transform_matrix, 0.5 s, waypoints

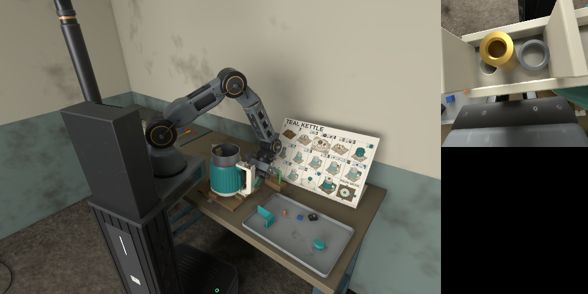R 239 -293 92, -68 18 -71, 25 97 1, 24. Base. Camera -554 -617 736, 76 45 -47, 48 -87 -6
matrix: -0.686 0.251 -0.683 0.239 0.174 0.968 0.181 -0.293 0.706 0.006 -0.708 0.092; gripper: 0.024
base: 0.000 0.000 0.000

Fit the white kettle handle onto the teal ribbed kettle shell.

matrix: -0.680 0.254 -0.688 0.239 0.192 0.967 0.167 -0.292 0.708 -0.018 -0.706 0.084; gripper: 0.000
base: 0.000 0.000 0.001
